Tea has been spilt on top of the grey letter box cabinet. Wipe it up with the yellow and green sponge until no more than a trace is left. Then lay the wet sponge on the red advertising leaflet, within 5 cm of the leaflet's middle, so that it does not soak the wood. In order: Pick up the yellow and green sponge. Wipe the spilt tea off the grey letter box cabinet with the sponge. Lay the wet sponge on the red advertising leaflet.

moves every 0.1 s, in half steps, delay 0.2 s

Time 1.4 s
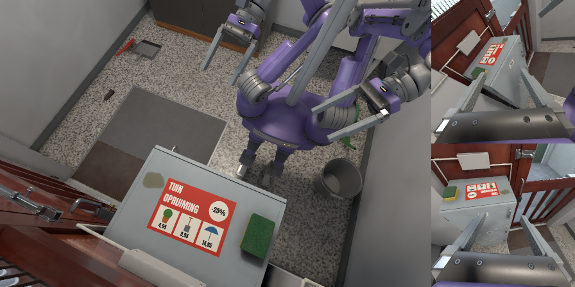C568 R500621348450554433422505562080e594646432 L561620311416547474488531594080e626636415

hold
R496494490497498503500
R490486474493494507500
R481478455485490511500
R475468439478486514500
R471460426474486519500
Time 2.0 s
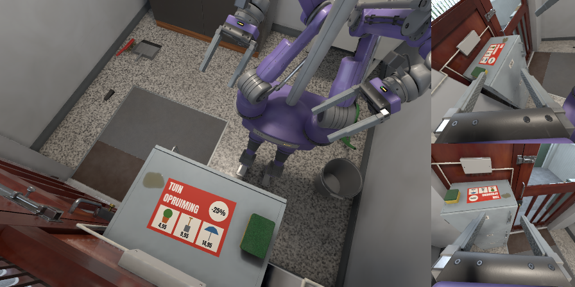C568 R498618342451548428419505558080e591645435 L561620311416547474488531594080e626636415

R466456420472488520500
R459458419472492520500
R453458416471498518500
R451470410475504514500
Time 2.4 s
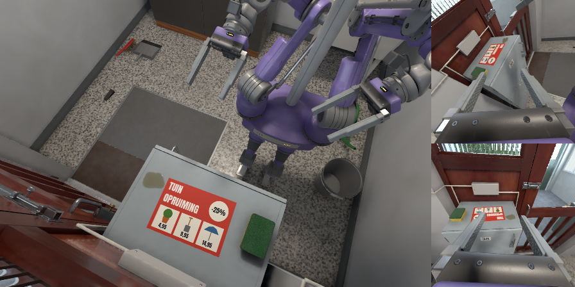C568 R490609326452526416414504550080e583641438 L561620311416547474488531594080e626636415

R449484408481508509500
R455496406486510505500
R465504402490512501500
R477514400493512498500
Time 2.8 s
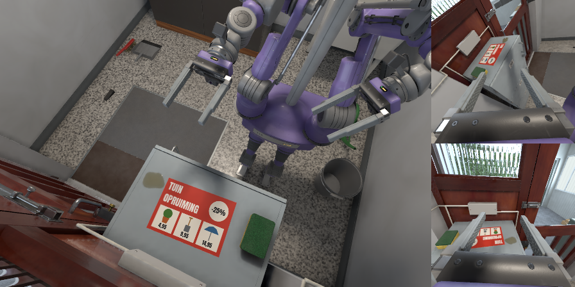C568 R480605306447509416416505554080e566633437 L561620311416547474488531594080e626636415

R488526400499512493500
R502538404508512490500
R519552410518510487500
R534562421523504484500
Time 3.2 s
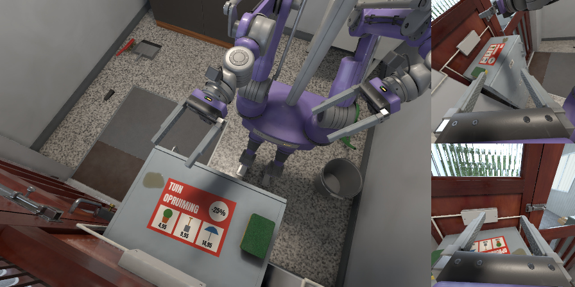C568 R477610284440511421421509561080e550625427 L561620311416547474488531594080e626636415

R548566427528500483500
R560566435531496483500
R568566444531492483500
R575562451531488483500
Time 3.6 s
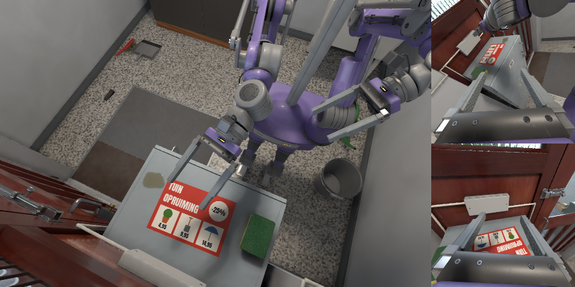C568 R486624268441534426423505564080e541622413 L561620311416547474488531594080e626636415

R580558457529486484500
R584556465529484484500
R586554470529482484500
R588548475528480486500
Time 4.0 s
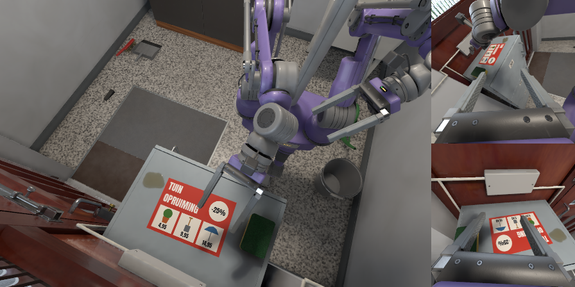C568 R504638258453556431418501557080e538621402 L561620311416547474488531594080e626636415

R586544482525480486500
R576536488519482488500
R558526493515486492500
R534516496509492495500
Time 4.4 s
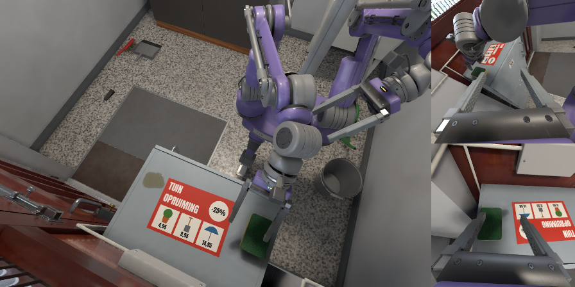C568 R522647254469572438410500545080e538622394 L561620311416547474488531594080e626636415

R514506498504496496500
hold
hold
R499500501
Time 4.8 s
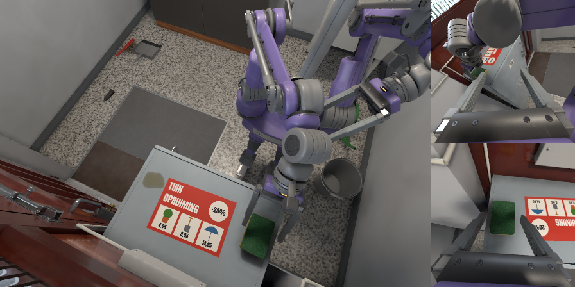C568 R527649253473575440409500541080e538622392 L561620311416547474488531594080e626636415

hold
R497510497
R495524491
R494534487
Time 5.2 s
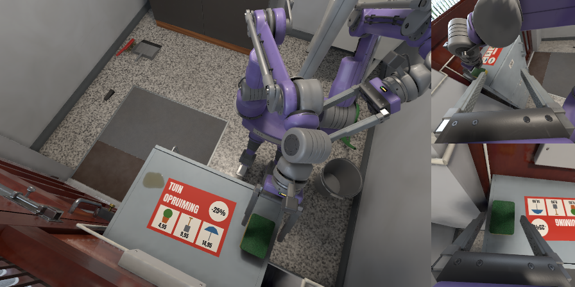C568 R527650253473575440409500541080e538622392 L561620311416547474488531594080e626636415

R495538486
R495536488
R496528490
R497516494
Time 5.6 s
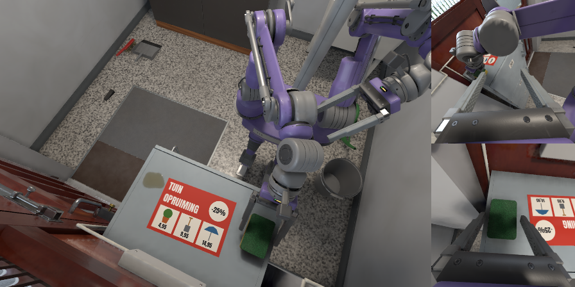C568 R525658250473575440409500541080e538622391 L561620311416547474488531594080e626636415

R499506499
hold
hold
R500500500500500500470
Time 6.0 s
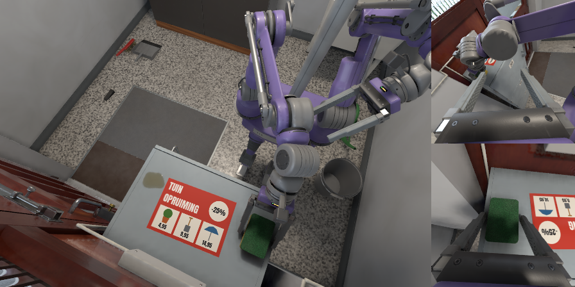C568 R525660250473575440409500541080e538622391 L561620311416547474488531594080e626636415

hold
hold
hold
hold
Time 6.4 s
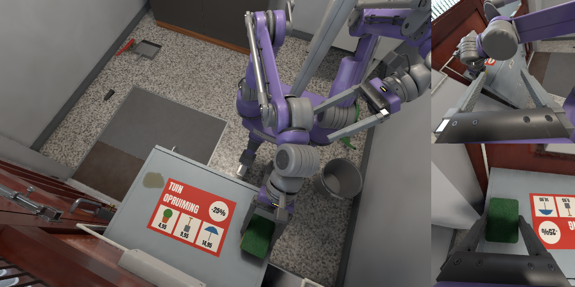C568 R525660250473575440409500541054e538622391 L561620311416547474488531594080e626636415

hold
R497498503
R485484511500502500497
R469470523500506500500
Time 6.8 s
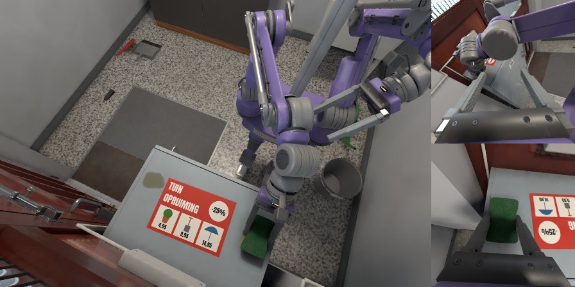C568 R525660250473575440409500541052e538622391 L561620311416547474488531594080e626636415

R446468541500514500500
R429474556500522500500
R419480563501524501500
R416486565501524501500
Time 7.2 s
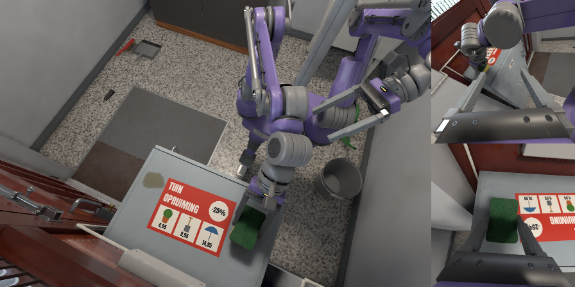C568 R514654258468575443413501550060e538621396 L561620311416547474488531594080e626636415

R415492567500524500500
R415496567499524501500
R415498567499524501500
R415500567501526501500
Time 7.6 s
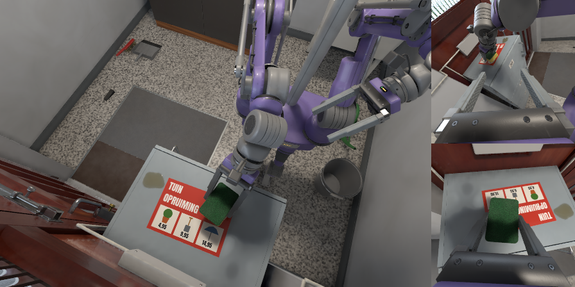C568 R495652273458575449423500564064e540621405 L561620311416547474489531594080e626636415

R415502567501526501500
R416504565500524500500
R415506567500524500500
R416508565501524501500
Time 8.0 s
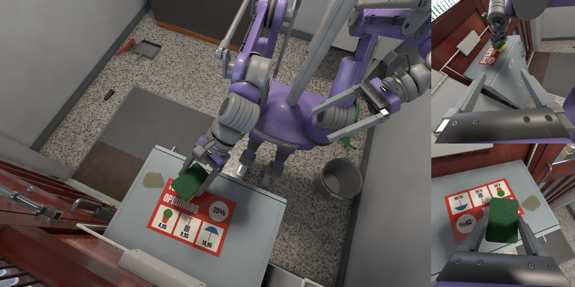C568 R477652287449575458437501577051e543621409 L561620311416547474488531594080e626636415

R419510562501524501500
R426512559500522500500
R442512547500518500500
R459510532501512501500
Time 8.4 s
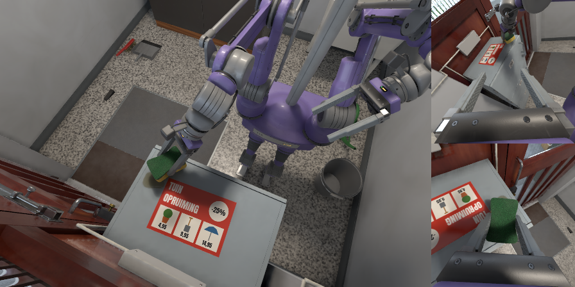C568 R459654301443575467451501587051e546622410 L561620311416547474488531594080e626636415

R479506516501506501500
hold
hold
hold
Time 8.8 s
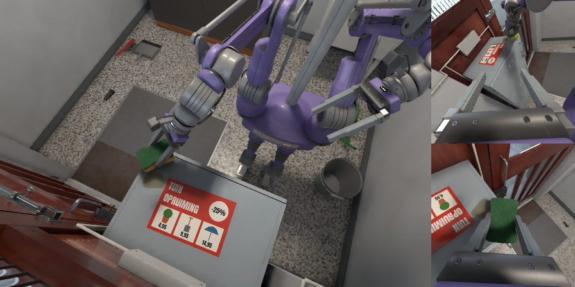C568 R453656305441575471456500590051e547622409 L561620311416547474488531594080e626636415

R500500500
R499502499
R497516494
R496528490
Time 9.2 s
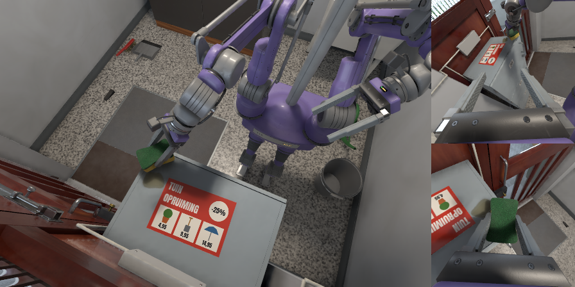C568 R453656305441575471456500590051e547622409 L561620311416547474488531594080e626636415

R493526480
R489516470
R488508463
R487504458
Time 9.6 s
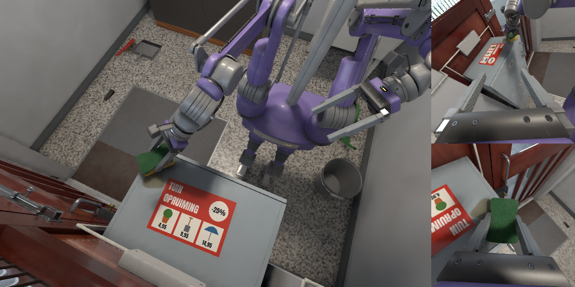C568 R452661301441575471456500590051e545621406 L561620312416547474488532594080e626636415

R484502458
R484502458
R485502460
R485502460
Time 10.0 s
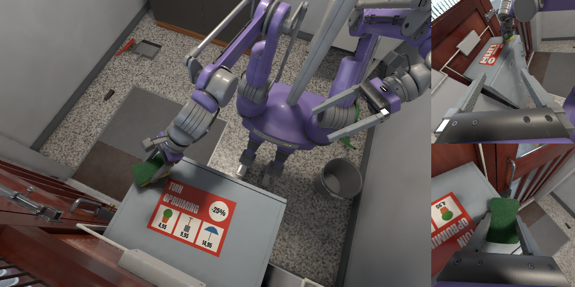C568 R449661293441575471456500590051e540621399 L561620311416547474488531594080e626636415

R485502460
R486496461
R492478470
R501462477
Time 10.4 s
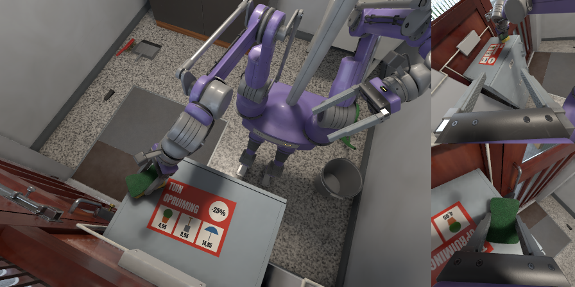C568 R446660285441575471456500590051e536622392 L561620311416547474488531594080e626636415

R522464480
R535476482
R523488490
R507496496
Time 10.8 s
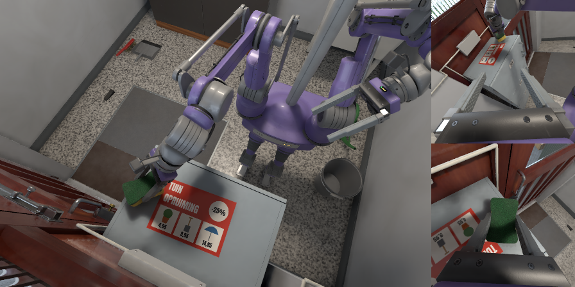C568 R450654280441575471456500590051e534623388 L561620311416547474488531594080e626636415

hold
hold
R517500492
R538498482
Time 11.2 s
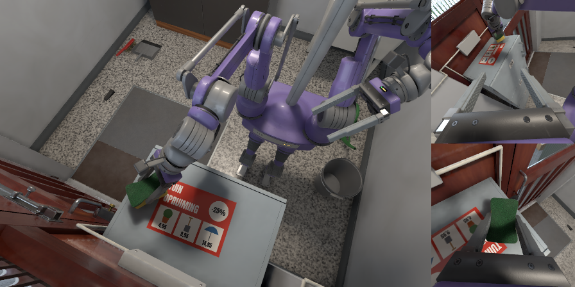C568 R451653279441575471456500590051e534623388 L561620311416547474488531594080e626636415

R558498469
R573498461
R580502457
R580508457
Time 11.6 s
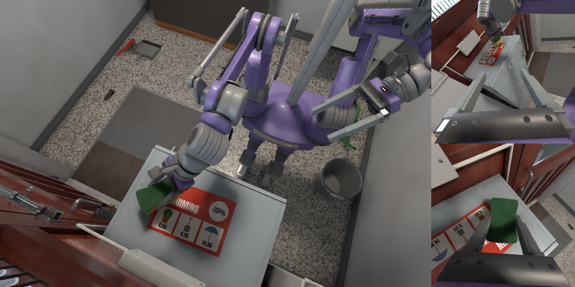C568 R462653273441575471456500590051e535623387 L561620311416547474488531594080e626636415

R573518461
R561524469
R538528482
R519528491
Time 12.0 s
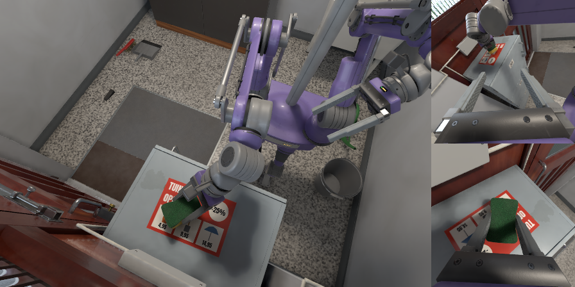C568 R478656265440575471456500590051e536623384 L561620311416547474488531594080e626636415

R506518497
hold
hold
R500500497500500500529
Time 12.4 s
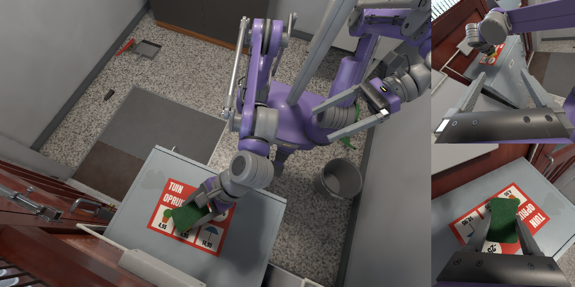C568 R481660264441575471456500590051e536623384 L561620311416547474488531594080e626636415

hold
R500500500
hold
R501498501
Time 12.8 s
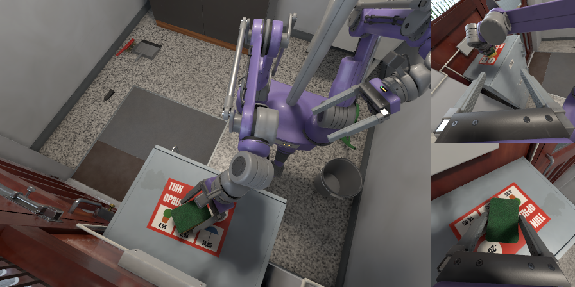C568 R481660264440575471456500590080e536623384 L561620311416547474488531594080e626636415

R507482505
R515464508
R526444511
R533430516
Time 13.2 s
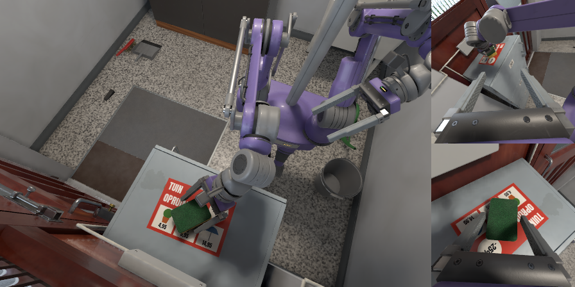C568 R482656265441575471456500590080e536623384 L561620311416547474488531594080e626636415

R536426519
R536432519
R532446514
R524462511
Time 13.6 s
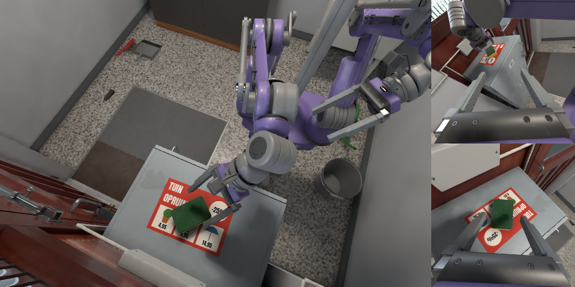C568 R490640269441575471456500590080e537623384 L561620311416547474488531594080e626636415

R513480505
hold
hold
R499500501
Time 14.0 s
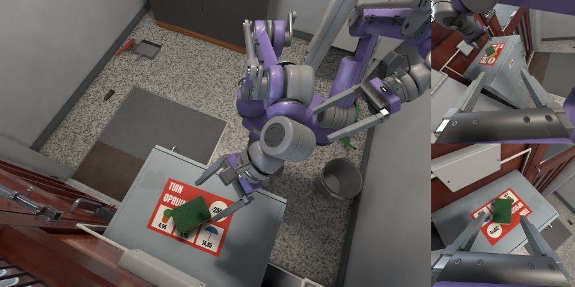C568 R493635270441575471456500590080e537623383 L561620311416547474488531594080e626636415

hold
hold
hold
hold
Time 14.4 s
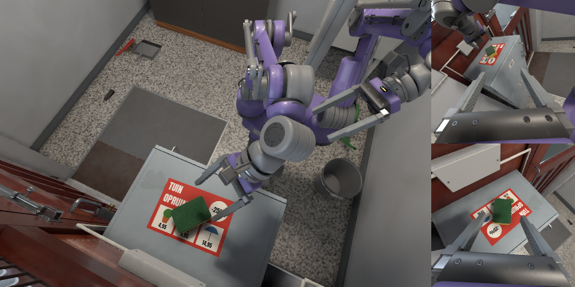C568 R493635270441575471456500590080e537623383 L561620311416547474488531594080e626636415

hold
hold
hold
hold
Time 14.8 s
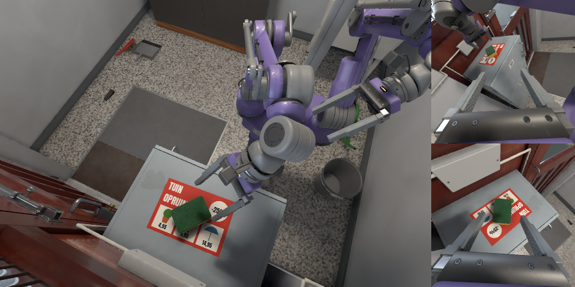C568 R493635270441575471456500590080e537623383 L561620311416547474488531594080e626636415

hold
hold
hold
hold
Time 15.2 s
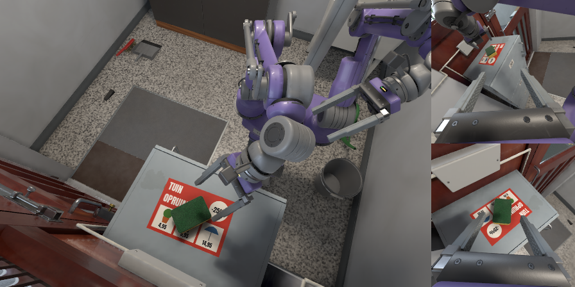C568 R493635270441575471456500590080e537623383 L561620311416547474488531594080e626636415

hold
hold
hold
hold
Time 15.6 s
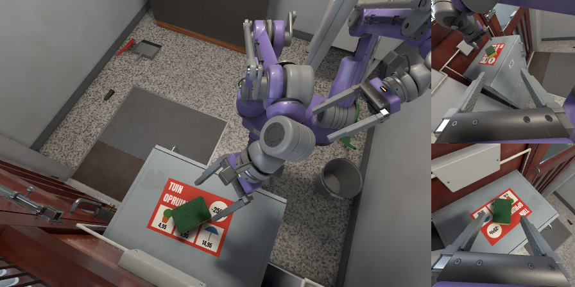C568 R493635270441575471456500590080e537623383 L561620311416547474488531594080e626636415

done
